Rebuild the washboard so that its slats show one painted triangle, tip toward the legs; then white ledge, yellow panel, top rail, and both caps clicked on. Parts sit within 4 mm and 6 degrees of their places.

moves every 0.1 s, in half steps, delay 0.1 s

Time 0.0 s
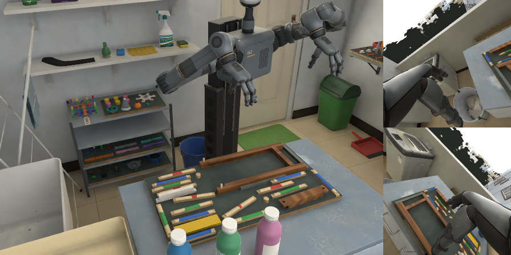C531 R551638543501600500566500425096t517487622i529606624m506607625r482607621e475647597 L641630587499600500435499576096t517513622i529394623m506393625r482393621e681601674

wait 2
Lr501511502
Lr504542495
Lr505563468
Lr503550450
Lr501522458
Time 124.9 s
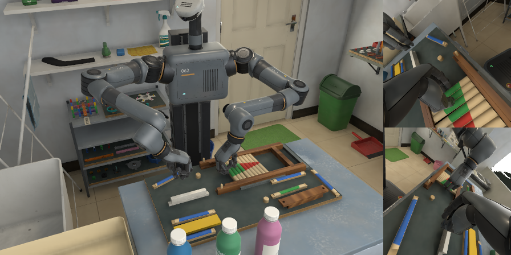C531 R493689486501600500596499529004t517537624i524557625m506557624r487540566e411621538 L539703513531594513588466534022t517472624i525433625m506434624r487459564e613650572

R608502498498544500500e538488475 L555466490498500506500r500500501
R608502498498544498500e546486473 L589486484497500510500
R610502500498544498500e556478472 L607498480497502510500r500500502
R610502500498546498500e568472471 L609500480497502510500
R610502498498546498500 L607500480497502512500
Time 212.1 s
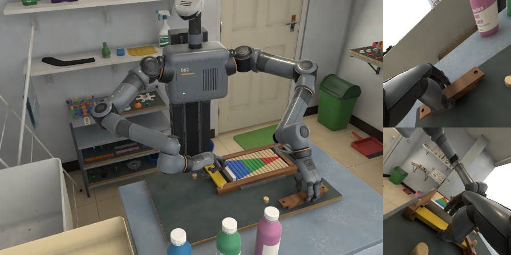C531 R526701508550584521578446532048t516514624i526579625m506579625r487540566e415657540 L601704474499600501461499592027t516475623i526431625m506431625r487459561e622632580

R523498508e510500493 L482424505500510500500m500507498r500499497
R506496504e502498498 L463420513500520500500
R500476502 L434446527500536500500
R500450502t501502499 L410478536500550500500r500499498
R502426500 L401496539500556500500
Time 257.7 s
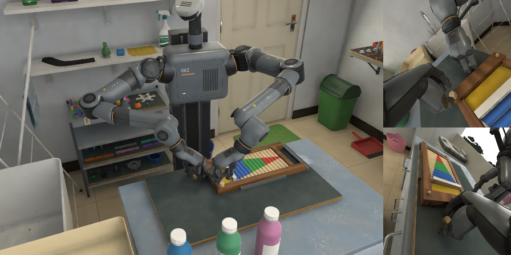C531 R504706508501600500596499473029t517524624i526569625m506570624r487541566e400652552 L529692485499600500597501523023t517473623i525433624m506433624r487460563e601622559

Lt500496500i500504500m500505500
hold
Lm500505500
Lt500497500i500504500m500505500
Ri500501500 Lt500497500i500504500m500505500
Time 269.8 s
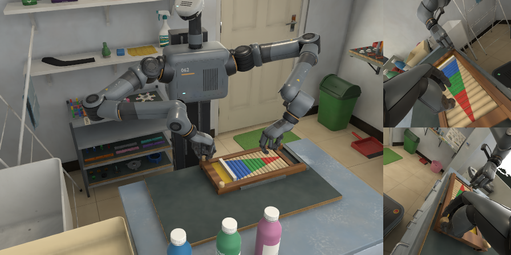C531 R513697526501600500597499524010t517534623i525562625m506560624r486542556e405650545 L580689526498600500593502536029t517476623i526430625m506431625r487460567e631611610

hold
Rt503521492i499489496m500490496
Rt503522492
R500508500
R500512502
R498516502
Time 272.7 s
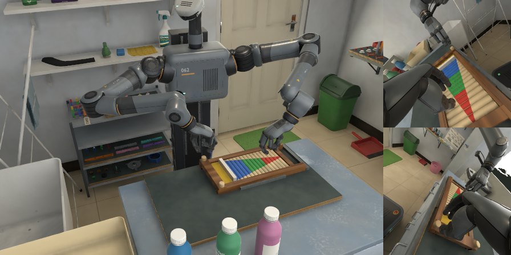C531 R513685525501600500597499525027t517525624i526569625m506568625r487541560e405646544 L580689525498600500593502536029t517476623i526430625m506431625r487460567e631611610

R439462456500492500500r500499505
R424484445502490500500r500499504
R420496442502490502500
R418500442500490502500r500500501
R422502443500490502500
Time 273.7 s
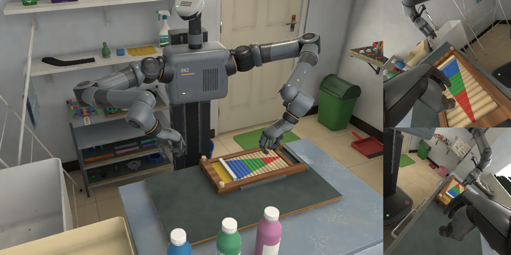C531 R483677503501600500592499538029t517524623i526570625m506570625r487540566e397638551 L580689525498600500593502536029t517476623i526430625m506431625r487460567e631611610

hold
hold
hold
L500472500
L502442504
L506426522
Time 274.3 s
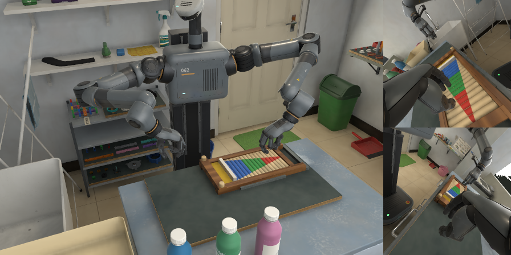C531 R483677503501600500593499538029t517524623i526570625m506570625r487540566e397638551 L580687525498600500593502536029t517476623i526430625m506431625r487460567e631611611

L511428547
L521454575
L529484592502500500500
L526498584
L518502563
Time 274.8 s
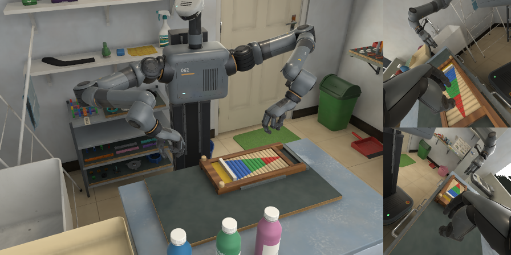C531 R483677503501600500593499538029t517524623i526570625m506570625r487540566e397638551 L584673540499600499593502537029t517476623i526430625m506431625r487460567e630606630

L508502533
hold
hold
hold
hold
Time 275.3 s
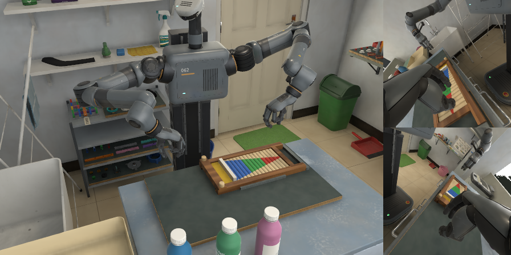C531 R483677503501600500593499538029t517524623i526570625m506570625r487540566e397638551 L586673549498600500593502536029t517476623i526430625m506431625r487460567e628605639

L500500502
hold
hold
hold
hold
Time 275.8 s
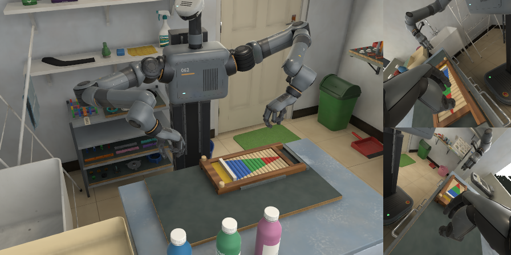C531 R483677503501600500593499538029t517524623i526570625m506570625r487540566e397638551 L586673549498600500593501536029t517476623i526430625m506431625r487460567e628605639

hold
hold
hold
hold
hold
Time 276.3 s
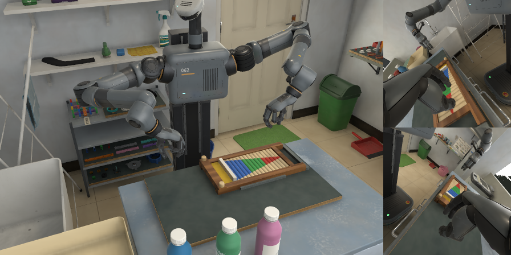C531 R483677503501600500593499538029t517524623i526570625m506570625r487540566e397638551 L586673549498600500593501536029t517476623i526430625m506431625r487460567e628605639

done
